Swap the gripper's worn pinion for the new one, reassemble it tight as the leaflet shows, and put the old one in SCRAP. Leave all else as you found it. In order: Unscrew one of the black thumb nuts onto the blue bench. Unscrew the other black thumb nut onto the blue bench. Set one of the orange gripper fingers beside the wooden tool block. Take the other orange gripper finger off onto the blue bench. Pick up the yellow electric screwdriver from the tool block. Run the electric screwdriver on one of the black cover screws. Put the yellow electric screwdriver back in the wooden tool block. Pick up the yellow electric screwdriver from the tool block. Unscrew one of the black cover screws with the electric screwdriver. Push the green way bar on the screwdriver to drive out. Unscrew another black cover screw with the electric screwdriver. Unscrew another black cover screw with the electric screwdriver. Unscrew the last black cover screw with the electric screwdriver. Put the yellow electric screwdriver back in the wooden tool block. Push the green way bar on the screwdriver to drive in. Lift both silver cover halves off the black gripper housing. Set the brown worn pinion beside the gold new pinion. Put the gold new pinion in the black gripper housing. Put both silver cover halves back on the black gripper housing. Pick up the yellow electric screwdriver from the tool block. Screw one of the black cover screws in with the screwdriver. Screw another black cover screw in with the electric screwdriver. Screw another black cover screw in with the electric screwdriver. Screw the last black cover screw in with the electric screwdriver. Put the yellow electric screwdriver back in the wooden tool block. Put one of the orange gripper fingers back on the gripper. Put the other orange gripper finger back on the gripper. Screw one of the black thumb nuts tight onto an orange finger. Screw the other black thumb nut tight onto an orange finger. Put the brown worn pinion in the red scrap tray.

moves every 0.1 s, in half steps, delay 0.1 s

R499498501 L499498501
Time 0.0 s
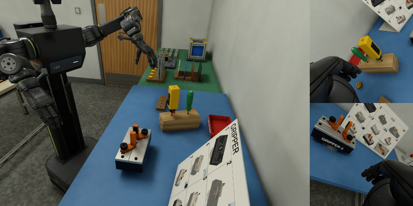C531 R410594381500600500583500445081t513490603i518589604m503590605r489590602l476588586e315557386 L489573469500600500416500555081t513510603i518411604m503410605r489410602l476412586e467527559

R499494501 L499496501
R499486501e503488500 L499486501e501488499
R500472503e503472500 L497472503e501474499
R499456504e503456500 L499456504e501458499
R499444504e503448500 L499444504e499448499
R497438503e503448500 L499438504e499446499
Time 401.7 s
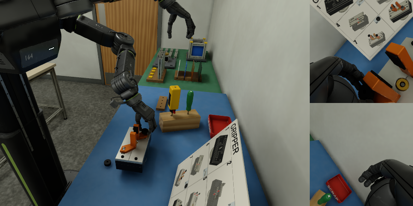C531 R524531433502600499599499512058t512504605i518574606m503575606r489575602l477577591e447499377 L493613391499600499405499531024t512478605i520441606m505443606r492467554l482467549e461551471

L499500501501588499500t502489497i500503499m500503498r500499499l500500499e516464549
L498500506501620499500t502484495i499505498m500505497r500500497l500500498
L498498506500622500500t501484495i499506499m500506498
L497498503500614500500t497486496i499507498r500500498l501500498
L499498501499602501500m500507498r500500498l501500498
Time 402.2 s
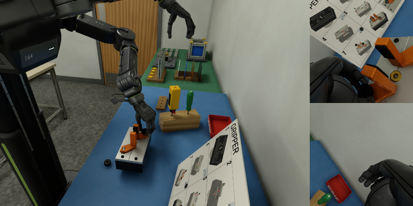C531 R524531433502600499599499512058t512504605i518574606m503575606r489575602l477577591e447499377 L492614391500600501430499571020t516475604i519442605m505443605r492466553l482467548e463544477

L500498500500594500500t494489497i500509498r500500498
L501496499499590499500m501507498r500500498l500500498
L499496499497584500500t493488496r500500498l500500498
L496496499496560502500
Lt491487496m501504499r500499498l500499498
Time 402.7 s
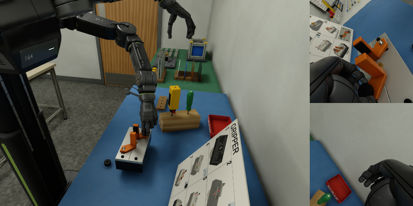C531 R524531433502600499599499512058t512504605i518574606m503575606r489575602l477577591e447499377 L493613391501600501494499600019t517475604i520442605m504445604r492466550l483467545e465540476

hold
hold
hold
L494498500500500500500t500490497m501502499r499499499l500499499
hold
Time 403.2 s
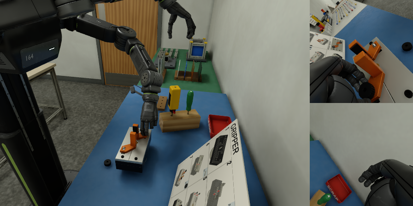C531 R524531433502600499599499512058t512504605i518574606m503575606r489575602l477577591e447499377 L494613391500600500507500600018t509474604i521441605m505446604r492466548l482466544e464543475

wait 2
Lt501491498i498509498r500499499
Lt500496499i499504499m500501500r500499500
Lt500501500i500499500m500499500r500501500
Lr500501500
Lt500502500i500498500m500498500
Lt500502500i500498500m500498500
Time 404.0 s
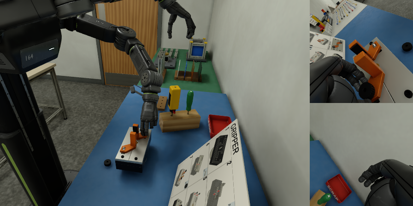C531 R524531433502600499599499512058t512504605i518574606m503575606r489575602l477577591e447499377 L493613391500600499507501600021t510476604i520440605m505444605r492465547l482465543e464543475

L496498499t500503500i500497500m500497500
Li500499500m500497500
Li500501500
Lt501503500i500502500r500500501l500500502
L497498500500498500500t502503500m501500500r500501505l500501502
L496498499501478499500m501500500l500502505
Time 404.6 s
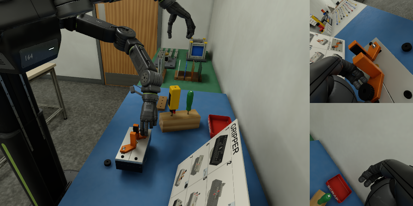C531 R524531433502600499599499512058t512504605i518574606m503575606r489575602l477577591e447499377 L493613391500600499507501600028t510479604i520438605m505440605r492465547l482465543e464544475

L496498499501450499500t502501500l500501503
L494498500503428500500r500500502
L491498498500418500500r500500502l500500501e505482510
L493498496499414501500e491528516
L496498496497406500500r500500502l500500501
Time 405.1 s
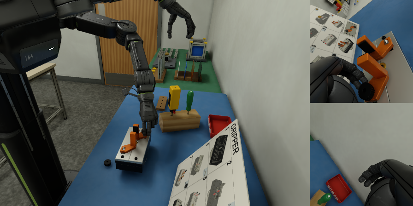C531 R524531433502600499599499512058t512504605i518574606m503575606r489575602l477577591e447499377 L493614391500600501471499596030t512482604i520439605m506440605r492466553l482467547e465537476

L500496497499394499500r500500502l501500501
L500496497498396496500t500496501i499506500m500504501l501500502
L500496497498408496500
L499498499500434497500t500495500i500506500m500505500e490526467
Lt500498500i500501500
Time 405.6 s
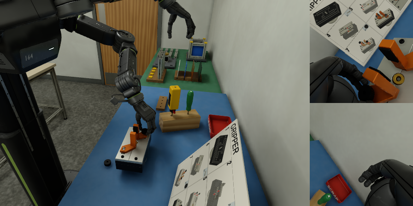C531 R524531433502600499599499512058t512504605i518574606m503575606r489575602l477577591e447499377 L493613390500600500415500553024t512480605i520443606m506443606r492466555l482467549e462549475

Lt502486496i499506498m499506497r500500499l500500499
L497500500501496501500t504474491i498512496m499511495r500500497l500500498
L499500501500498500500t505467485i498516494m499515493
Ll501500498
L499498499500502500500i497517494m500515493r500500498l501500498
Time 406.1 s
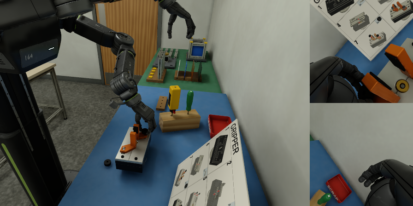C531 R524531433502600499599499512058t512504605i518574606m503575606r489575602l477577591e447499377 L493613390500600500408500539019t512476604i520445605m505445605r492466553l482467548e461550473

L499498499500508500500i497517494r500500498
L499498499500524500500r500500498l500500498
L497498500501546499500
L497498500500566500500r500500498l500500498
L499498499500576500500e513464525
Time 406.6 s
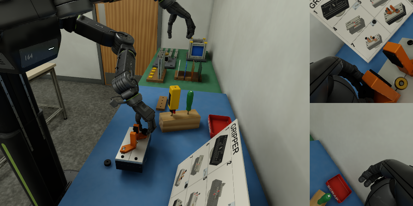C531 R524531433502600499599499512058t512504605i518574606m503575606r489575602l477577591e447499377 L493613390500600500413500550019t514476604i520445605m506445605r492466551l482467545e461549475

L499498499500578500500
L496498499500578500500t497469486m499513494r500499498l500499499
L494498498500564500500
L496498496499540499500t493470487i498519493m500511495
hold
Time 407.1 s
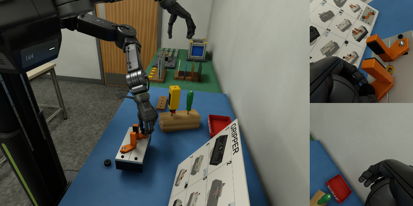C531 R524531433502600499599499512058t512504605i518574606m503575606r489575602l477577591e447499377 L493613391500600500456500590017t521475604i519444606m503448604r492466548l482466543e464541478

Lt491470487r499499499l500499499
hold
Lt489470486
Lt495484495i499510497m501505498
Lt501500500i499500500m500501500r501500500l500501501
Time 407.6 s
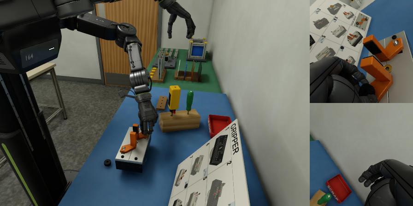C531 R524531433502600499599499512058t512504605i518574606m503575606r489575602l477577591e447499377 L493613390500600499460501592017t520476604i520444606m504448604r491465547l482465542e465541478

Lt500501500i500499500m500499500
Lt499501500i500498500m500498500
Lt499501500i500498500m500498500
Lt499502500i500497500m500497500
L497498500t496504500i500497500m500494500r500502502l500500501
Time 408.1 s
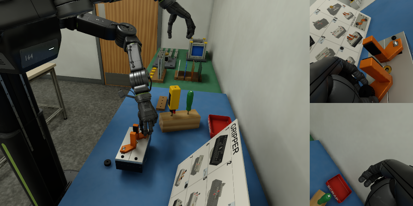C531 R524531433502600499599499512058t512504605i518574606m503575606r489575602l477577591e447499377 L493613390500600499460501592023t521479604i520442606m504445605r492465547l482466543e465540478

Lt494504500m501494500r499501505l501501504
Lt494502500
Lm501499501r500500503
L494500500501478501500t497500500r500500502l500500501
L494500500501436501500i500501500l500500501
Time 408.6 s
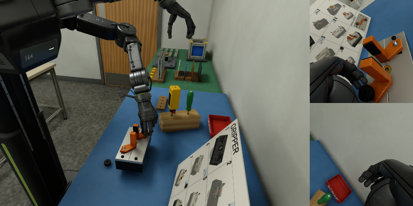C531 R524531433502600499599499512058t512504605i518574606m503575606r489575602l477577591e447499377 L493613390500600500460500592031t514482604i520439606m505439605r492466552l482467547e464541478

L496500499500400500500m501500500r500500502l500500501
L500496497500380497500l500500501
L500494497498396496500t500495500i500506500m500506500r500500502l500500502
L499496499500436497500i500506500
Lt500495500i500507500m500506500
